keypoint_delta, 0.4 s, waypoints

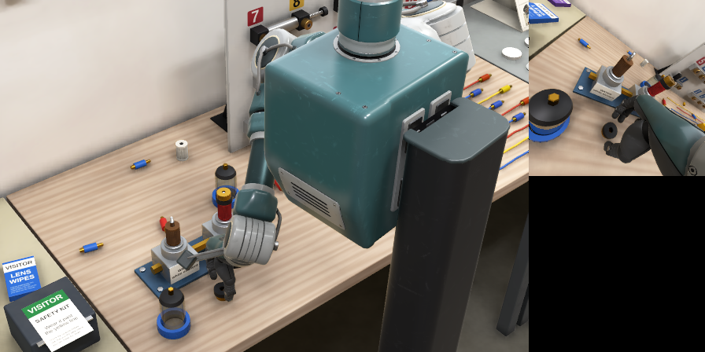R -69 1102 1046, 1 100 0, -36 1 93, 44, tips 15 17 124, 24 76 125, 7 76 125, -10 43 58, -22 42 53. Base. Camera 1136, 0 63 78, 100 -1 0

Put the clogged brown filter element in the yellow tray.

R466389524505501490493500510t500495500i500506500m500507500r500498507l501498506 B500500500
